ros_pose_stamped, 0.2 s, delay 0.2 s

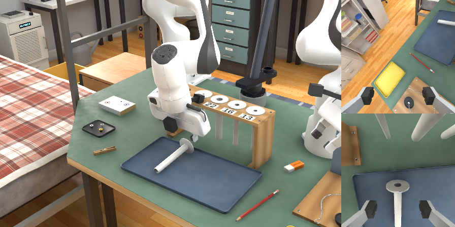R 429 92 787, -23 -3 -97, -13 99 0, 70. L 401 530 946, 63 -32 -71, -64 -73 -23, 80. Camera 1183 961 1467, -56 -68 -47, -76 65 -3
right_pose: {position: {x: 0.4285, y: 0.0921, z: 0.7868}, orientation: {x: 0.065, y: -0.991, z: 0.008, w: 0.118}}
right_gripper: {position: 0.0698}
left_pose: {position: {x: 0.4009, y: 0.5302, z: 0.9464}, orientation: {x: 0.851, y: -0.363, z: 0.378, w: 0.024}}
left_gripper: {position: 0.0800}

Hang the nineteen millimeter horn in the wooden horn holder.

right_pose: {position: {x: 0.4130, y: 0.0895, z: 0.7438}, orientation: {x: 0.065, y: -0.991, z: 0.007, w: 0.118}}
left_pose: {position: {x: 0.4010, y: 0.5301, z: 0.9464}, orientation: {x: 0.851, y: -0.363, z: 0.378, w: 0.024}}
